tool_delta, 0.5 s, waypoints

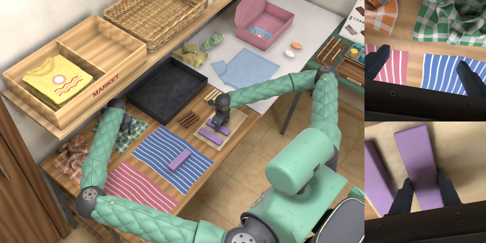R 257 1649 1223, 0 100 0, 59 0 81, 39. L -248 1542 1085, 0 100 0, 68 0 73, 110. Base. Camera 2474, 3 80 61, 100 -4 0

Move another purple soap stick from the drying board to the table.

R501495466501500498491 L500500500500500500500 B500500500
